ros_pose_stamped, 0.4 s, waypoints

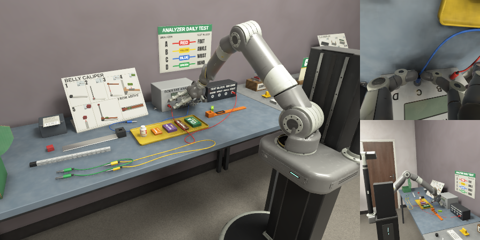R 108 -737 36, 22 -48 -85, 97 8 21, 5, tips 0 -17 159, 30 124 157, 0 11 161, -30 124 157. Base. Camera 809 471 604, -42 -79 -43, -88 47 -1
pose: {position: {x: 0.1083, y: -0.7369, z: 0.0360}, orientation: {x: 0.671, y: 0.688, z: -0.100, w: 0.258}}
gripper: {position: 0.0047}
thumb: {thumb_x: 0.0000, thumb_y: -0.0169, thumb_z: 0.1588}
index: {index_x: 0.0303, index_y: 0.1243, index_z: 0.1571}
middle: {middle_x: 0.0000, middle_y: 0.0111, middle_z: 0.1610}
ring: {ring_x: -0.0303, ring_y: 0.1243, ring_z: 0.1572}
base: {forward: 0.0000, left: 0.0000, turn_left: 0.000}

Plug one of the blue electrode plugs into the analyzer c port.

pose: {position: {x: 0.1082, y: -0.7407, z: 0.0355}, orientation: {x: 0.670, y: 0.689, z: -0.100, w: 0.258}}
gripper: {position: 0.0000}
thumb: {thumb_x: 0.0000, thumb_y: 0.0039, thumb_z: 0.1453}
index: {index_x: 0.0303, index_y: 0.1148, index_z: 0.1645}
middle: {middle_x: 0.0000, middle_y: -0.0180, middle_z: 0.1390}
ring: {ring_x: -0.0303, ring_y: 0.1147, ring_z: 0.1646}
